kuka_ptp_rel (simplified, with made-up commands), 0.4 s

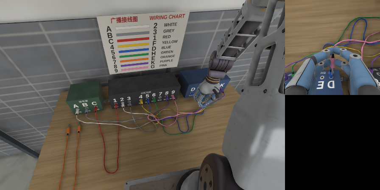R joints 28 35 120 -2 28 -115, 642 -220 95, -6 1 -100, 2 100 1, 0, tips 18 -1 146, 18 8 146, -18 11 144, -18 -11 144. Torso joints 486. Base. Head -10 47. Camera 251 176 637, 67 -12 -73, -17 -99 0

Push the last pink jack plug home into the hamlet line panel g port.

PTP_REL {A1 6.72, A2 5.96, A3 -12.83, A4 -0.19, A5 7.00, A6 -8.36}
GRIP(0.1)
